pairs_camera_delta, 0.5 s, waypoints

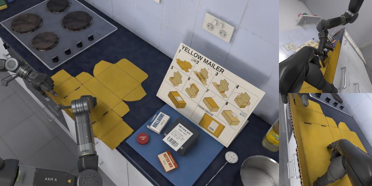R -256 91 1305, 0 60 80, -6 -80 60, 73, tips 15 -13 123, 15 106 124, 6 44 74, -10 40 66, -21 39 59. L -431 11 1300, 53 72 45, -70 7 71, 72, tips 15 12 123, 15 -106 123, 6 -44 75, -10 -40 67, -21 -39 59. Base. Camera 1108, 1 -61 -80

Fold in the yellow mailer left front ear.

R: position x=+0 y=+4 z=+5 rotation rx=-0.1 ry=-0.2 rz=+0.0 grip=-4 thumb thumb_x=+1 thumb_y=+5 thumb_z=+1 index index_x=+0 index_y=+1 index_z=-1 middle middle_x=+0 middle_y=+0 middle_z=+0 ring ring_x=+0 ring_y=+0 ring_z=+0 little little_x=+1 little_y=+0 little_z=+0 | L: position x=+56 y=-30 z=+0 rotation rx=-0.2 ry=+4.9 rz=+6.3 grip=+1 thumb thumb_x=-1 thumb_y=+0 thumb_z=+0 index index_x=+0 index_y=+1 index_z=+0 middle middle_x=+0 middle_y=+0 middle_z=+0 ring ring_x=+0 ring_y=-1 ring_z=-1 little little_x=+0 little_y=+0 little_z=+0 | base forward=+0 left=+0 turn_left=+0.0
